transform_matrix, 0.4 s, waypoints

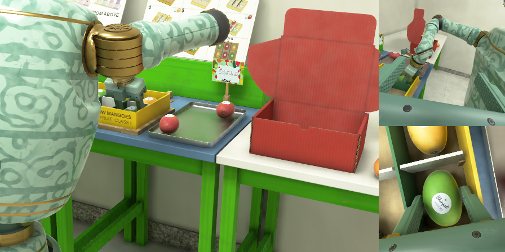R 492 -113 822, 37 -4 -93, -12 -99 0, 59. L 347 195 1117, 2 -100 -7, -100 -2 0, 110. Base. Camera -939 -695 1334, 91 25 -34, 28 -96 4
right matrix: 0.921 -0.116 0.371 0.492 -0.108 -0.993 -0.044 -0.113 0.374 0.001 -0.928 0.822; gripper: 0.059
left matrix: 0.000 -1.000 0.015 0.347 -0.069 -0.015 -0.998 0.195 0.998 -0.001 -0.069 1.117; gripper: 0.110
base: 0.000 0.000 0.000

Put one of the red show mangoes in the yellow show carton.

right matrix: 0.930 -0.064 0.362 0.487 -0.060 -0.998 -0.025 -0.142 0.363 0.001 -0.932 0.880; gripper: 0.064
left matrix: 0.000 -1.000 0.015 0.346 -0.069 -0.015 -0.998 0.195 0.998 -0.002 -0.069 1.117
